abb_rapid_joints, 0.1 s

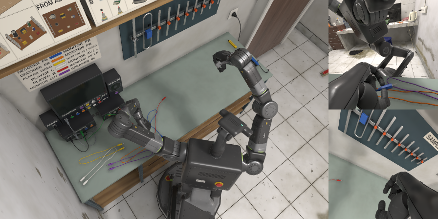R joints 149 0 -71 45 -83 99 -155, 501 59 527, 0 0 -100, 87 50 0, 8, tips 18 31 106, 18 64 108, 7 43 74, -10 40 66, -22 39 60. L joints 10 122 -32 114 -32 89 71, 193 418 95, -50 5 -86, 33 94 -13, 0, tips 18 -35 106, 20 -56 108, 7 -45 63, -10 -43 56, -22 -41 51. Torso joints 136. Base. Camera -344 288 1604, 45 1 -89, 15 -99 6
T_ROB_R: MoveAbsJ [149.1,-0.5,-71.1,45.3,-82.5,98.6,-154.5], vmax, fine, tool0;
T_ROB_R: g_MoveTo 8.0;
T_ROB_R: Set_thumb [17.5,30.6,106.2];
T_ROB_R: Set_index [18.0,63.8,108.0];
T_ROB_R: Set_middle [6.6,43.3,74.3];
T_ROB_R: Set_ring [-9.9,40.1,66.4];
T_ROB_R: Set_little [-21.6,39.0,59.9];
T_ROB_L: MoveAbsJ [10.0,122.1,-31.9,113.8,-31.8,88.7,71.1], vmax, fine, tool0;
T_ROB_L: g_MoveTo 0.3;
T_ROB_L: Set_thumb [18.5,-35.3,106.4];
T_ROB_L: Set_index [20.0,-56.3,108.2];
T_ROB_L: Set_middle [6.9,-44.8,63.0];
T_ROB_L: Set_ring [-10.5,-43.0,56.3];
T_ROB_L: Set_little [-21.9,-41.4,51.2];
Set_torso [136.0];
Set_base [0.0,0.0,0.0];

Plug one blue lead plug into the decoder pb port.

T_ROB_R: g_MoveTo 8.4;
T_ROB_R: Set_thumb [17.6,30.9,105.9];
T_ROB_R: Set_index [18.1,63.9,108.1];
T_ROB_R: Set_middle [6.6,43.3,74.5];
T_ROB_R: Set_ring [-9.9,40.2,66.5];
T_ROB_R: Set_little [-21.3,39.1,59.5];
T_ROB_L: MoveAbsJ [10.8,122.7,-36.1,115.0,-44.3,94.7,57.4], vmax, fine, tool0;
T_ROB_L: g_MoveTo 0.0;
T_ROB_L: Set_thumb [19.3,-44.3,101.9];
T_ROB_L: Set_index [20.7,-47.7,103.4];
T_ROB_L: Set_ring [-10.2,-42.4,56.5];
T_ROB_L: Set_little [-21.5,-41.4,51.2];
